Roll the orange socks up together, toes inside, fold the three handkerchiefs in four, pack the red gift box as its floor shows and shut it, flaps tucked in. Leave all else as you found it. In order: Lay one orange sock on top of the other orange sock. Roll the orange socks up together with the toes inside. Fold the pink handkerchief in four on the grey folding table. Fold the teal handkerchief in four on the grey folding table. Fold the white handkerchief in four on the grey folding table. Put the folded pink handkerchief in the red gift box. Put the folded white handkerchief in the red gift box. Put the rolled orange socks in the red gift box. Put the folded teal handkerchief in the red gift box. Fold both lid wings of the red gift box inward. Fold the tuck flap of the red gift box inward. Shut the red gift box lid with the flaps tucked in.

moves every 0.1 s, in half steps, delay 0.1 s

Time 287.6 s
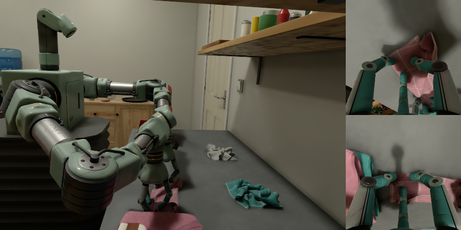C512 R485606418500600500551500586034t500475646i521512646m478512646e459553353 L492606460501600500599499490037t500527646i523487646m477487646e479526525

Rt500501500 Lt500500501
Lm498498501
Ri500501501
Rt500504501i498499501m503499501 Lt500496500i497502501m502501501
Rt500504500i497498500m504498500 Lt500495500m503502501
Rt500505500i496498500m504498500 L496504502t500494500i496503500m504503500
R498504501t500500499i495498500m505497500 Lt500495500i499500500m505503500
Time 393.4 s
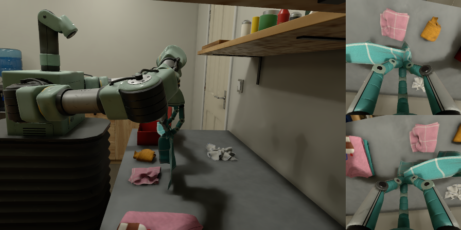C512 R497553445500600500556500583001t500495647i508507647m492506646e480517381 L494553487500600500433500575002t500507647i510496646m493494647e474516551

R538540500499500498500 L537540503
R544538504500500496500 L542540505498500496500
R546536505 L546536505497500495500
R551534505501500493500 L549534506498500492500
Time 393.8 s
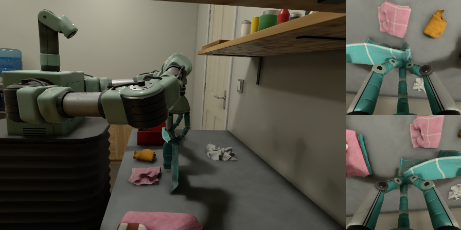C512 R502560445501600500556500583001t500495647i508507647m492506646e481520381 L500560487500600500433500574002t500507647i510496646m493494647e474520550

R551532505500500491500 L551532505498500492500
R550532503502500490500 L551532505500500491500
R550532503502500490500 L550534503500500491500
R550534503502500490500 L551534505499500489500
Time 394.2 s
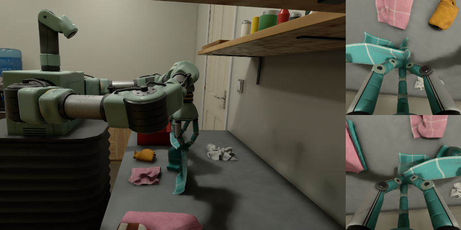C512 R511565446505600500556497583001t500495647i508507647m492506646e482524383 L508565488504600499433503574002t500507647i510496646m493494647e475523549

R550534503502500490500 L551536505499500489500
R548536504502500490500 L549536506498500490500
R548536504500500491500 L546536505499500489500e503536488
R548538504499500489500 L546536505499500489500
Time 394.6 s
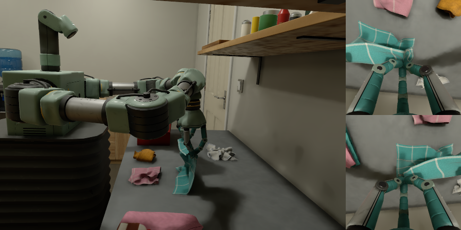C512 R519571446509600501556494583001t500495647i508507647m492506646e482527384 L516571488509600499433507574002t500507647i510496646m493494647e475527548

R548538504499500489500 L546538503499500489500
R548538504502500490500 L548538504
R548536504502500490500 L546538505498500492500
R547538502503500492500 L546538505498500492500
